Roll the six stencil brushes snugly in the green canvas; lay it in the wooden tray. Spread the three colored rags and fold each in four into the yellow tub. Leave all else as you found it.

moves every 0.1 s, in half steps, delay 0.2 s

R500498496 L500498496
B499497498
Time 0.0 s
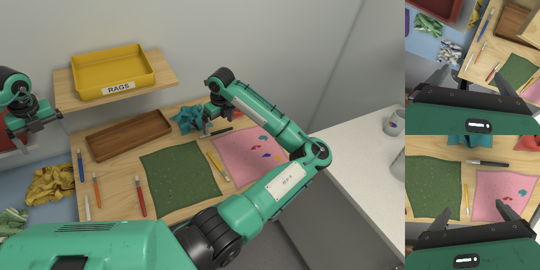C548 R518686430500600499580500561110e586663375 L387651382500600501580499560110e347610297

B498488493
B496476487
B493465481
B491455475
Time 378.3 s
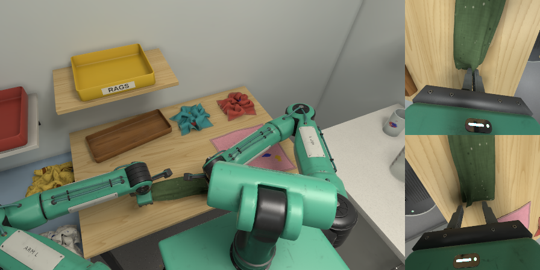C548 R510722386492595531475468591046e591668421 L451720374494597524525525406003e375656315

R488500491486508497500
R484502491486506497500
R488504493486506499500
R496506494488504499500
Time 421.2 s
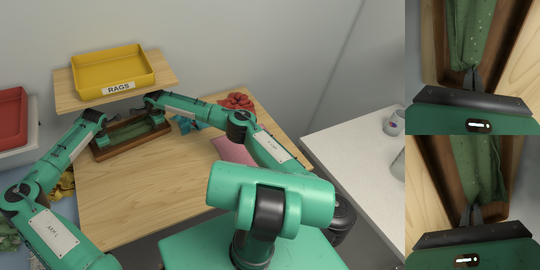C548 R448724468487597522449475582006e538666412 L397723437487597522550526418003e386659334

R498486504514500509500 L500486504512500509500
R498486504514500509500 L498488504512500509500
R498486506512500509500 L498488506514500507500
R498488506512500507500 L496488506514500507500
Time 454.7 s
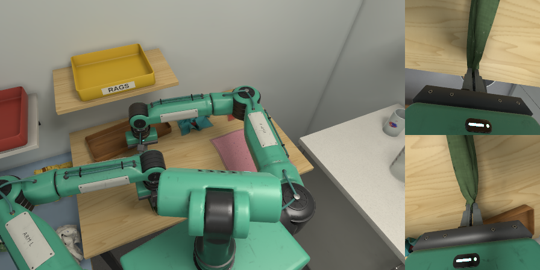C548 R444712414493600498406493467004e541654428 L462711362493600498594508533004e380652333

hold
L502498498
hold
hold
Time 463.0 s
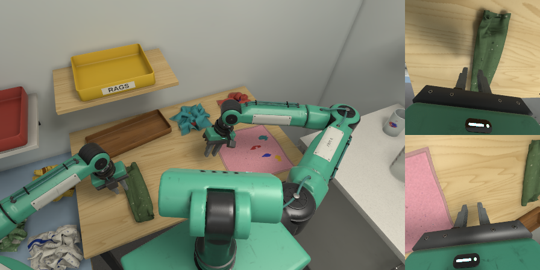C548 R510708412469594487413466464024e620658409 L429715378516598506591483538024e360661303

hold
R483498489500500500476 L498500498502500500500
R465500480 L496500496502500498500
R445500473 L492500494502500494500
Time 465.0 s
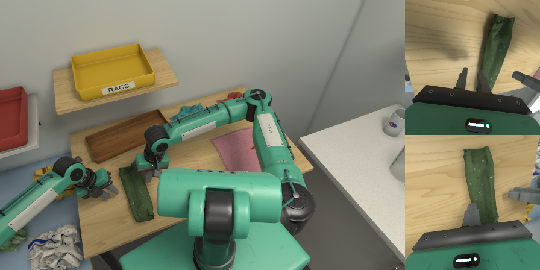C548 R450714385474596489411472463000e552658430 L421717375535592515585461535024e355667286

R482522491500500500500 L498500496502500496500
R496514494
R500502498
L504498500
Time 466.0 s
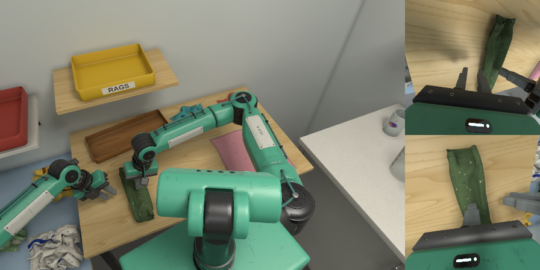C548 R443718382476597489411474463000e540660428 L420717374539591516584458535024e354668283

hold
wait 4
R502500500
hold
hold
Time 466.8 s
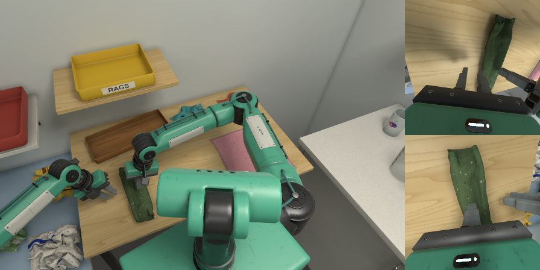C548 R443718382476597489411474463000e540660428 L420717374539591516584458534024e355668283

R502500498
hold
hold
hold
R502500500
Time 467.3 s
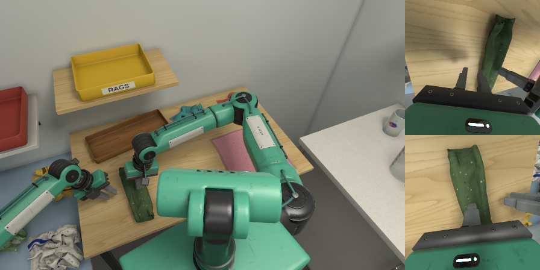C548 R443719382476597489411474463000e540660428 L420717374539591516584458535024e355668283

R502504500
R502506498
R502506498
R502506500
R504506500
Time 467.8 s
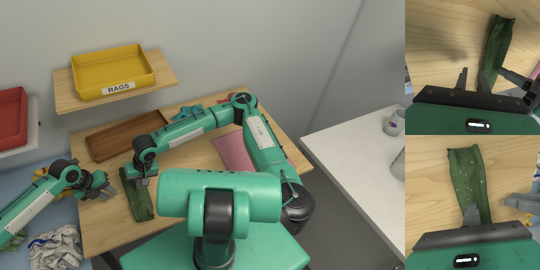C548 R443720382476597489411474463000e540660428 L420717374539591516584458535024e355668283

R506506500
R510504502
R512502503
R514502505
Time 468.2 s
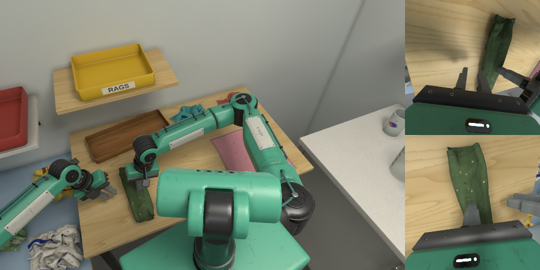C548 R444721382476596489411474463000e540661428 L420717374539591516584458535024e355668283

R514504505
R516506503
R516506503
R516508505
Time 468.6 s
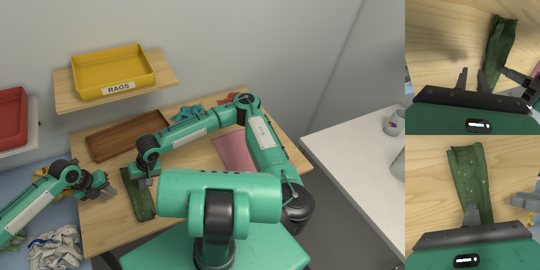C548 R446721383476596490411473463000e543661428 L420717374539591516584458534024e355668283

R516508503
R514506503
R514506503
R514504501
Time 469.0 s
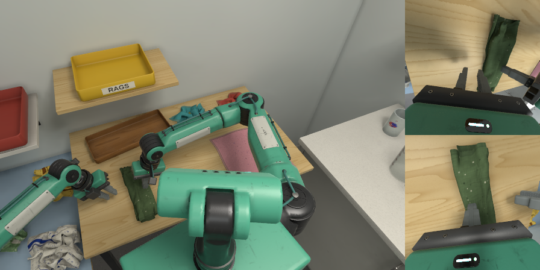C548 R449721385476596490411474463000e546662429 L420717374539591516584458534024e355668284

R514504501
R512504503
R514500505
R514500503
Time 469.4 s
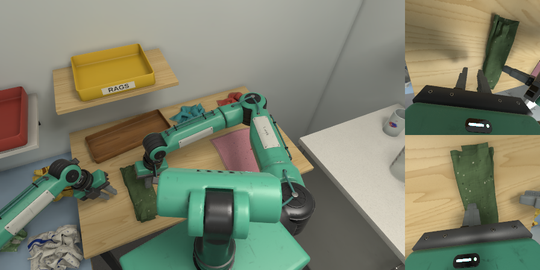C548 R451722386476597489411474463000e549662429 L420717375539591516584458535024e355668284

R512500503
R512502503
R512500503
R514500503
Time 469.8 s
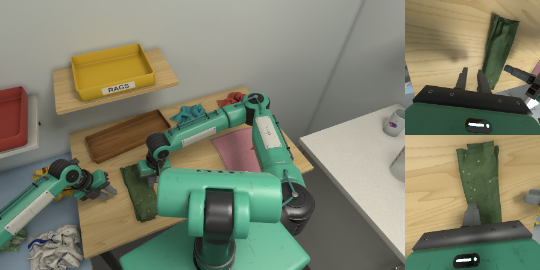C548 R454723387476596489411474463000e551662429 L420717374539591516584458534024e355668283

R512500503
R512500503
R512500503
R512500503
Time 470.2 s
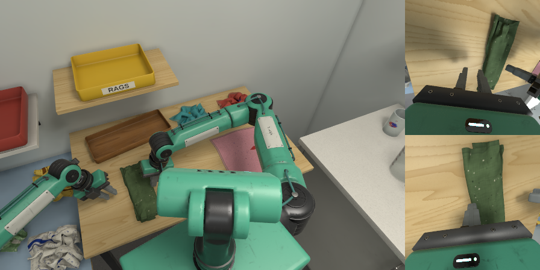C548 R456723388476596489411474463000e554663430 L420717374539591516584458535024e355668283

R512500503
R514500503
R514500503
R512500503
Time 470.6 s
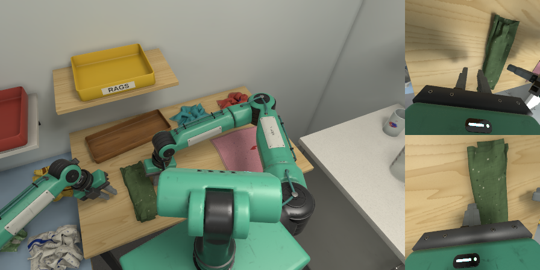C548 R458723389476596489411474463000e557663430 L420717375539591516584458535024e355668283

R508500502
R506500500
hold
hold
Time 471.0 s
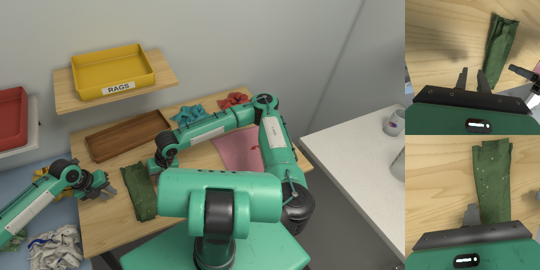C548 R460724389476596489411474463000e559663430 L420717375539591516584458535024e355668283

hold
R498486498502500500500
R492472496502500498500
R486466493502500498500
R478470491504500496500
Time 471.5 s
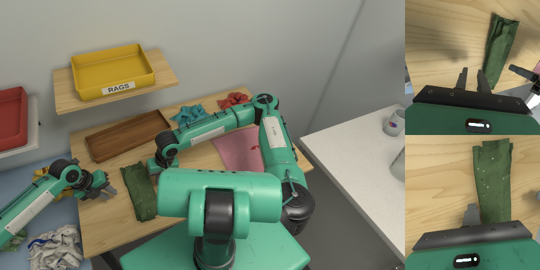C548 R460723389476597490411474463000e559663430 L420717375539591516584458535024e355668283

R469478488
R463486482502500496500
R459492480
R455496478502500498500
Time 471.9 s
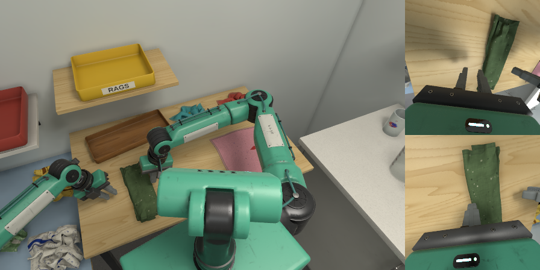C548 R455717388479597492410477462000e552659430 L420717374539591516584458535024e355668283

R455502478502500496500
R457508480502500496500e437494485
R465514484502500496500e449500488
R475518489502500496500
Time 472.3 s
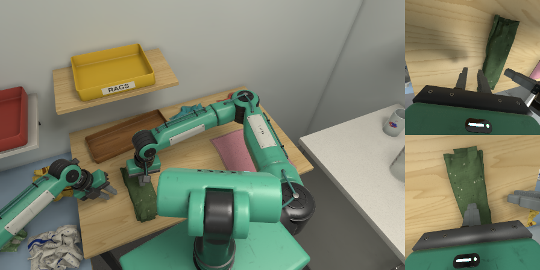C548 R445716384481598493410480462000e539658428 L420717375539591516584458535024e355668283

R490522493
R498520498
R502510498
hold
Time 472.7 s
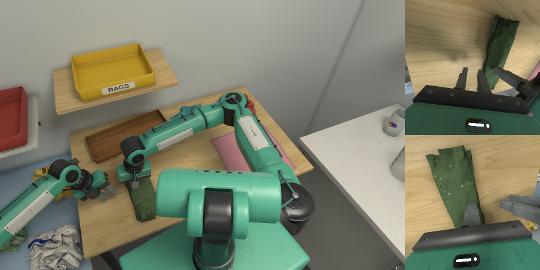C548 R439720381485599494409483462000e531659426 L420717374539591516584458534024e355668283

hold
hold
hold
R502500500
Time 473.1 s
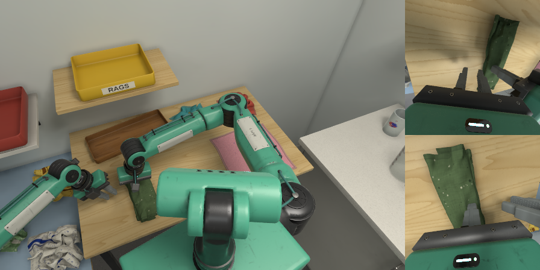C548 R439722381485599494409483462000e531660426 L420717374539591516584458534024e355668283

R502502500
R502504500
R502504500
hold
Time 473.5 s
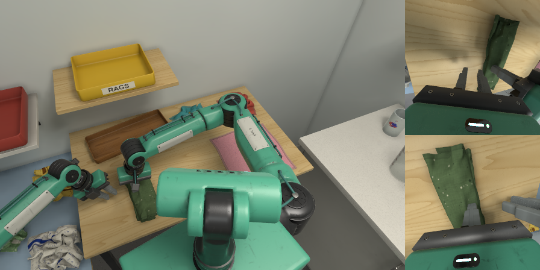C548 R439722381484599494409483462000e531660426 L420717374539591516584458535024e355668283

R504500498
R504500498
R504502500
R506500502
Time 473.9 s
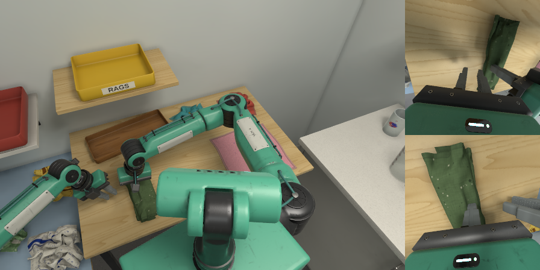C548 R439723381484599494409483462000e531661426 L420717374539591516584458535024e355668283

R510500504
R512500503
R514500503
R514500503
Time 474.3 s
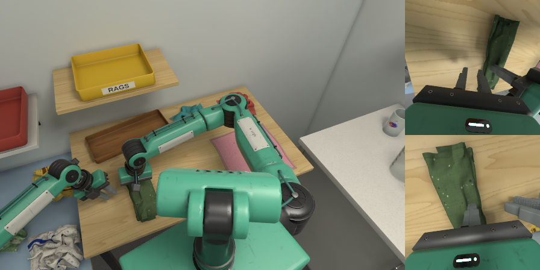C548 R440723381484599494409483462000e532661426 L420717374539591516584458534024e355668283

R514502503
R514502503
R514500503
R512502503
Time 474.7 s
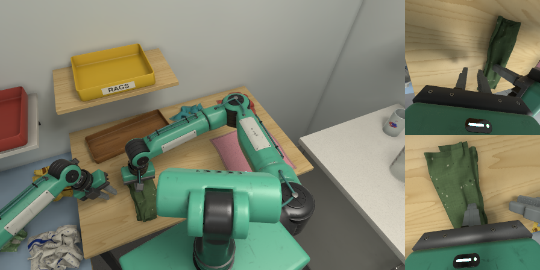C548 R442724382484599494409483462000e534661427 L420717374539591516584458534024e355668283

R512502505
R514500505
R514502505
R514502503
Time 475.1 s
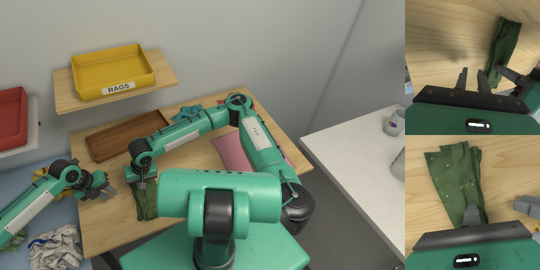C548 R444724383484599494409483462000e536661427 L420717374539591516584458534024e355668283

R514502503
R514502503
R514502503
R514502503
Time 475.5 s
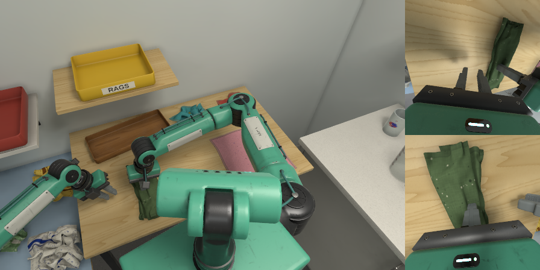C548 R447724384484599494409483462000e539661428 L420717374539591516584458534024e355668283

R514502505
R514502505
R514502503
R514502503
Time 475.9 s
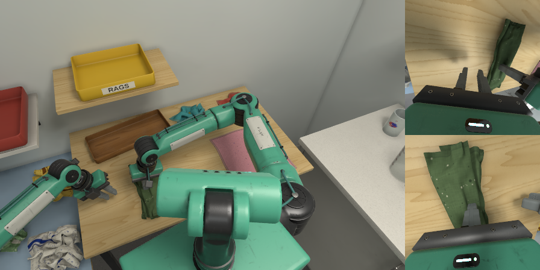C548 R449724385484598494409483462000e541661428 L420717374539591516584458534024e355668283

R514502503
R514502503
R514502505
R512502503
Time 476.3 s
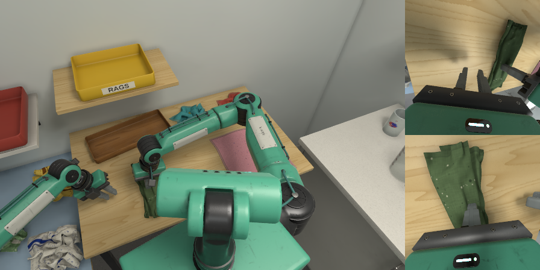C548 R451724386484598494409483462000e544661429 L420717374539591516584458534024e355668283

hold
hold
hold
hold
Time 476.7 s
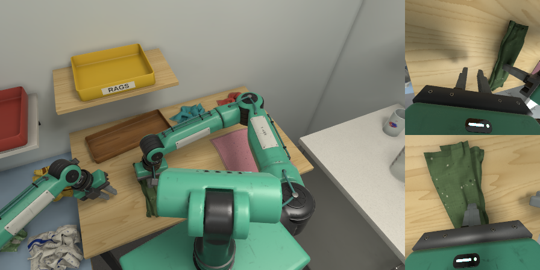C548 R453724387484598494409483462000e546661429 L420717374539591516584458534024e355668283

R506484500498500506524 L506496500500500504503
R510466502496500510500 L510494502498500506500
R524458509495500514500 L518494505496500510500
R539460514493502514500 L524496509495500512500
R555468523495502514500 L531498511495500512500
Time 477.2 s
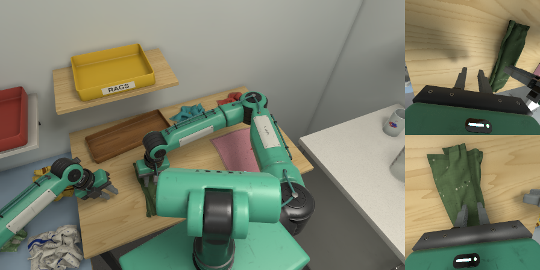C548 R454720387479597492410478462024e549661429 L421717375536592516585461535027e355668285

R569474529495500512500 L531498512495500512500
R576482530495498512500 L533498512495500512500
R578490532495500512500e613502480 L533498512495500512500
R574496530496500508500 L531500511496500510500
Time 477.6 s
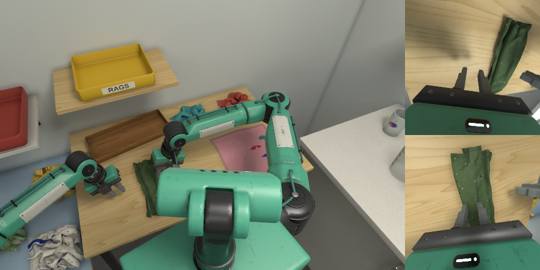C548 R467713393469594488413467464024e568661429 L427717377528595512588470536027e357666294

R569496529498500506500 L528500509496500510500
R565498527498500506500 L528502509497500512500
R567500527496500506500 L528506509495500512500
R569500529 L529508511495500510500e524488549
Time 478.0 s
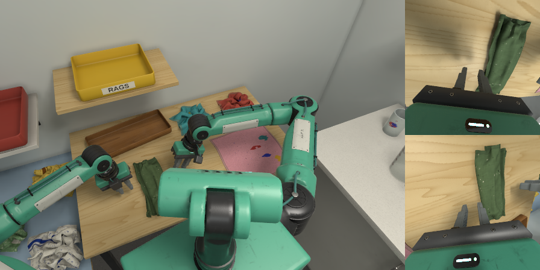C548 R482712399463592485415460465024e592662424 L433717380520598509590479537027e361664304

R568498529498500504500 L526510509496500510500
R563498527498500506500 L522512507496500510500
R559498523498500504500 L520512507496500510500
R545498518498500502500 L516510505496500508500
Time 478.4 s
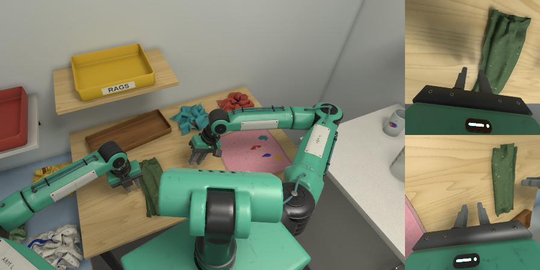C548 R497712406459590484417456466024e610662416 L440719382511599505592488538027e365661314

R531498511500500502500 L510506502498500504500
R514498503 L504502500
R504498498
hold
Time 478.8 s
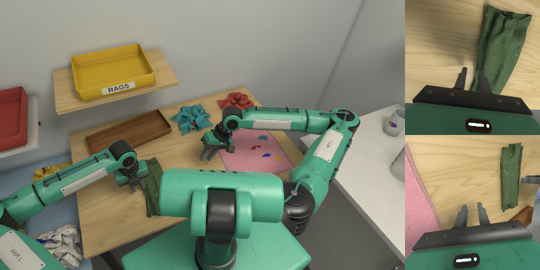C548 R506712410457588483418453466024e621662408 L443721384506600503592493538027e369661320

hold
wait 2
R498498496
R496498496 L498500496
hold
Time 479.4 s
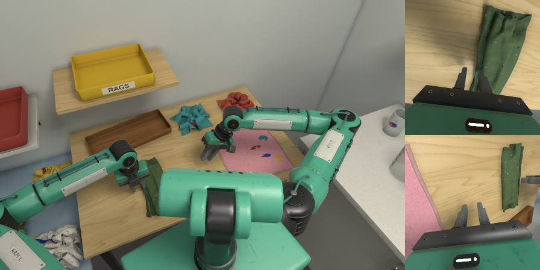C548 R506712410457589483418454466024e622662408 L443721384506600503592493538027e370661321

hold
hold
L500502496
L500506496
L500512496
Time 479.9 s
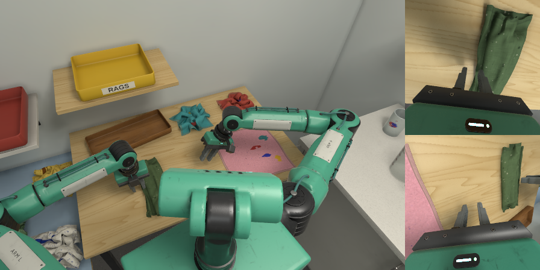C548 R505712410457589483418454466024e622662408 L443721384506600503592493538027e369662321

L500514498
L500514498500500502500
L500512498
L500510498
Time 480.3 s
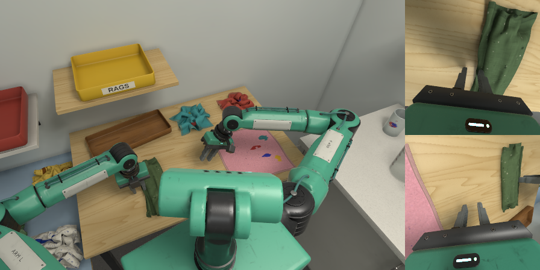C548 R505712410457589483418454466024e622662408 L443724384506600503592493538027e369663321

L500506498
hold
L500500496
hold
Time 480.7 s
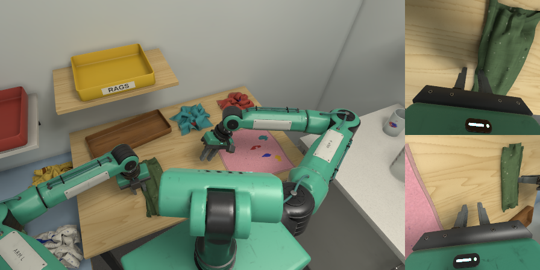C548 R505712410457589483418454466024e622662408 L443726384506600503592494538027e370664321

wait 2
L500500498
hold
L500502498
hold
L500502498
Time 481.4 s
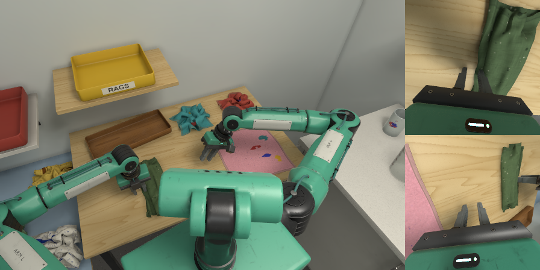C548 R505712410457589483418454466024e622662408 L443727384506600503592494538027e370664321

hold
hold
hold
L500500498500500500497
hold
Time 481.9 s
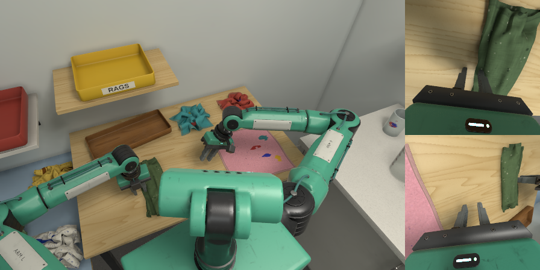C548 R505712410457589483418454466024e622662408 L443727384506600503592494538027e370665321

L502500498500500500497
hold
L502500498500500500497
hold
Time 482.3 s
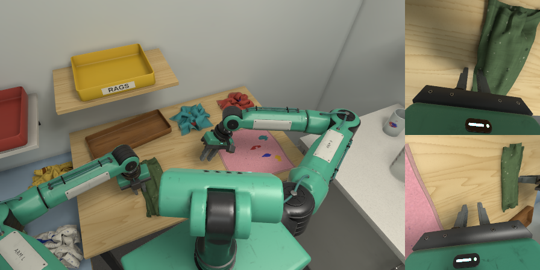C548 R505712410457589483418454466024e622662408 L443727384506600503592494538021e370665321

L502500498500500500497
L502500498
L502502498500500500497
L502500500
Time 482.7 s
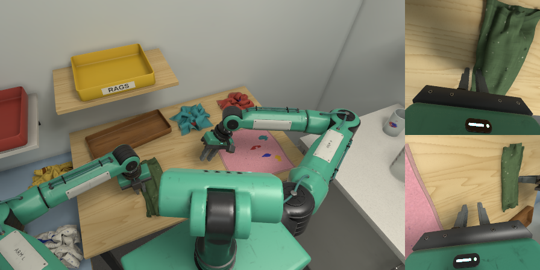C548 R505712410457589483418454466024e621662408 L444727384506600503592494538015e370665322

L502500498500500500497
L502502498
L502502498500500500497
hold
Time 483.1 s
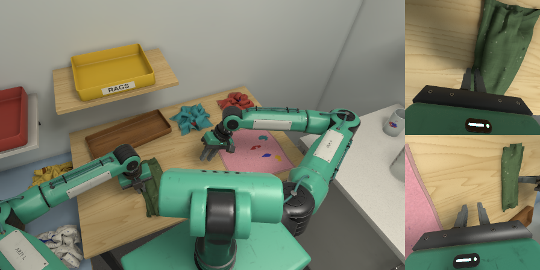C548 R505712410457589483418454466024e621662408 L444727384506600502592493538008e371665322

L500502498500500500497
L502502498
L502502498
L502502500
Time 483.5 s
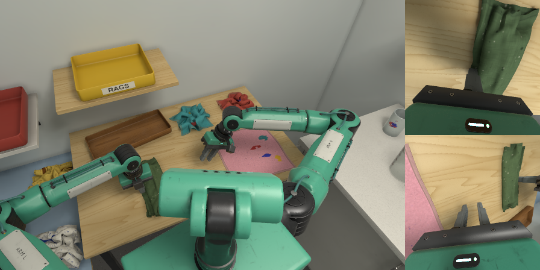C548 R505712410457589483418454466024e621662408 L445727385506600503592493538000e371665323

L502502500
L504502498
hold
hold
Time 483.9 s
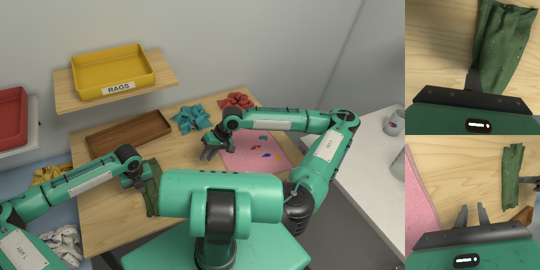C548 R505712410457589483418454466024e621662408 L445727385506600503592493538000e371665323

L500502498
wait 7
L500504498
hold
hold
hold
hold
L500504498500500500527
hold
hold
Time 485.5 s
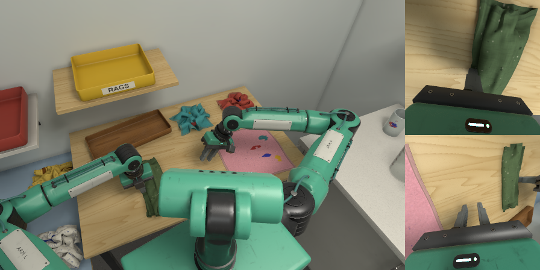C548 R505712410457589483418454466024e621662408 L446727385506600503592493538000e371665323

hold
hold
L502504498
hold
hold
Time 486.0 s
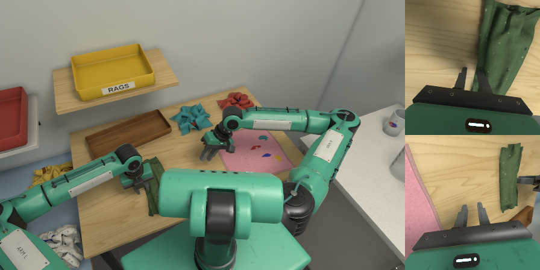C548 R505712410457589483418454466024e621662408 L446727385506600502592493538027e371665323

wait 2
L502500498502500496497
L502500498504500492500
L502498500505498488500
L502498500505498486497
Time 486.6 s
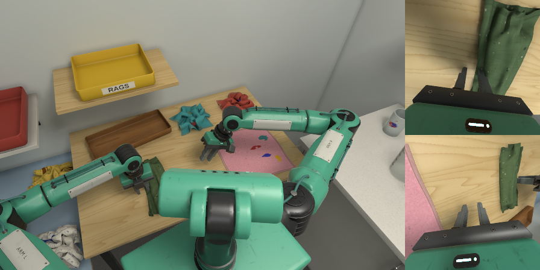C548 R505712410457589483418454466024e621662408 L446727385508600503592492538024e371665323

L504498500507500486500
L504500498507500486500
L504500498505500488500
L504502498502500492500
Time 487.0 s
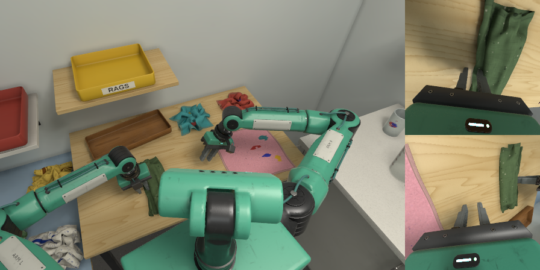C548 R505712410457589483418454466024e622662408 L446727385517598508591481538022e369668319

L504504498502500494500
hold
L504504498
hold
